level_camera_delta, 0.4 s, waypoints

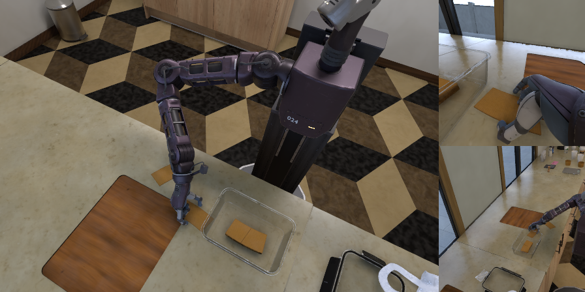R -43 835 295, 48 82 -32, -56 0 -83, 41, tips 14 3 98, 14 76 99, 5 37 62, -8 34 55, -18 33 50. Camera 841, 4 83 56, 100 -5 0

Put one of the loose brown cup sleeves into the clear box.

R500503500500500500478t500511500i500489499m500500497r500500497l501500498
